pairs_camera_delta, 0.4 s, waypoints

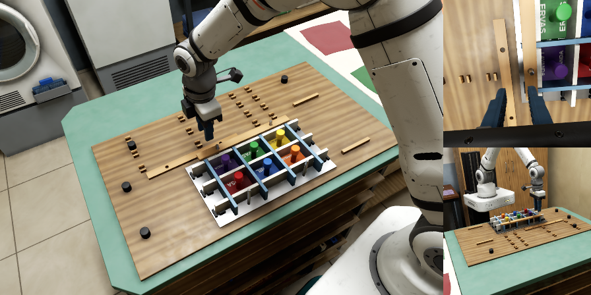R -40 -42 818, 5 63 77, 47 67 -58, 29. Base. Camera 719, -5 -64 -77

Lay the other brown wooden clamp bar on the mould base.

position x=-62 y=+33 z=+31 rotation rx=+0.0 ry=-0.1 rz=-0.2 grip=+1 | base forward=+0 left=+0 turn_left=+0.0
